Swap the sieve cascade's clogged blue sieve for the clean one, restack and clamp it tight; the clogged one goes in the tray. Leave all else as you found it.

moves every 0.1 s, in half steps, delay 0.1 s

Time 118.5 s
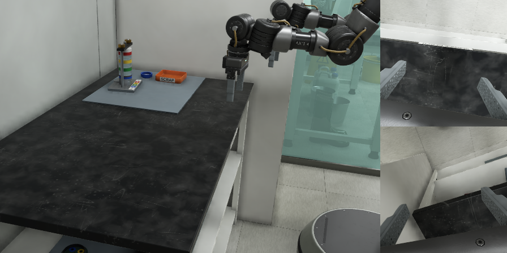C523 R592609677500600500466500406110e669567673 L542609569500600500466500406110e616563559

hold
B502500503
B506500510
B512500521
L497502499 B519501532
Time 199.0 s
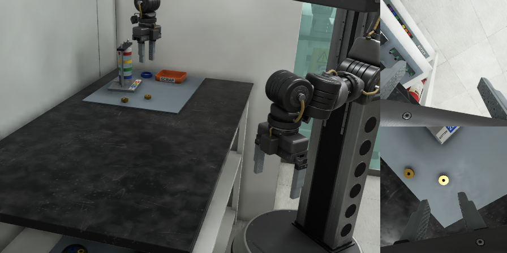C523 R463600642499600500564501577044e495504687 L554620451500600500552500414110e609574503

R440442580500574498500
R430470592500570498500e501482508
R426492597500566500500e495486497
R428506592500560500500e489498481
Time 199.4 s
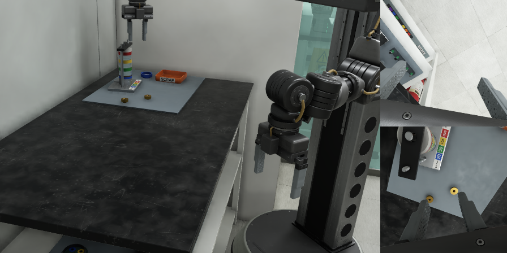C523 R451586658500600500595500532044e497498692 L554620451500600500552500414110e609574503

R438518581502556500500
R458532557502544502500
R480542525502524502500
R495544507
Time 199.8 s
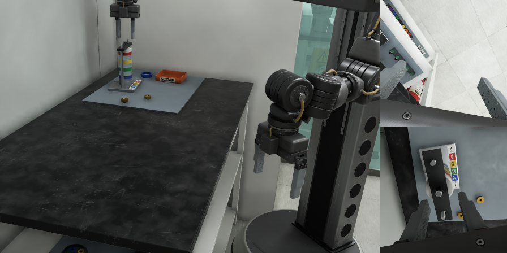C523 R438591675500600500599500490044e494501685 L554620451500600500552500414110e609574503

R500536500
R500524498500500500500
R500510500
hold
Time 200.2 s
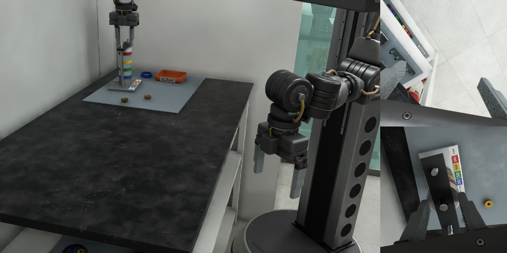C523 R438597675500600500599500488044e493504683 L554620451500600500552500414110e609574503

R502500500
hold
R500500500500500502493
hold
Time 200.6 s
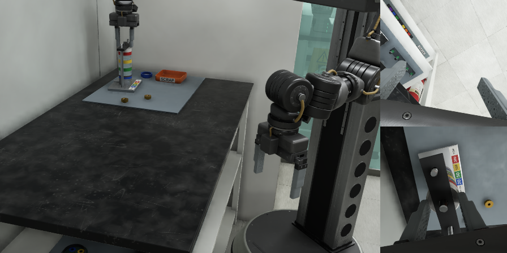C523 R438597675500600500599500488044e493504683 L554620451500600500552500414110e609574503

R500500500500500500500
R500500500500500500493
hold
R502500500500500500493
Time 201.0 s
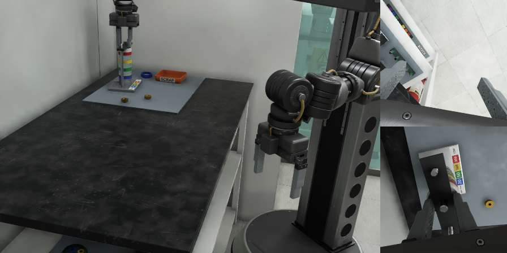C523 R438597675500600500599500488030e493504684 L554620451500600500552500414110e609574503

hold
hold
R500498500
R500488500
